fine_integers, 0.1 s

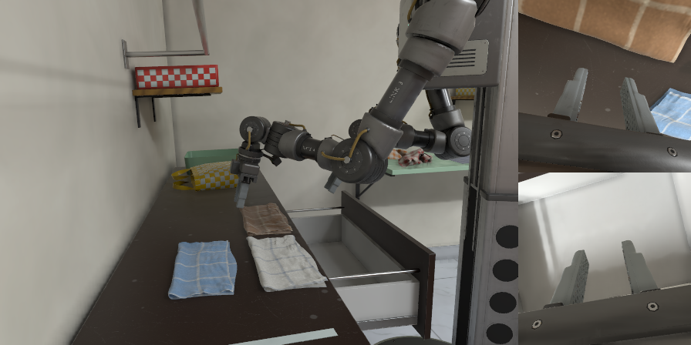R 336 -109 858, 49 19 -85, 35 -94 -1, 38. L 574 141 876, 26 6 -96, -42 90 -6, 38. Base. Camera 254 1085 1162, 26 -94 -20, -97 -26 -4
33617,-10897,85789,-28798,-5072,-8091,3817,57386,14140,87609,-6360,28002,14,3779,0,0,0

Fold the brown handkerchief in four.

36197,-7937,86020,-28577,-5102,-8399,3817,57847,12005,86608,-6077,28522,500,3779,-4,0,-3
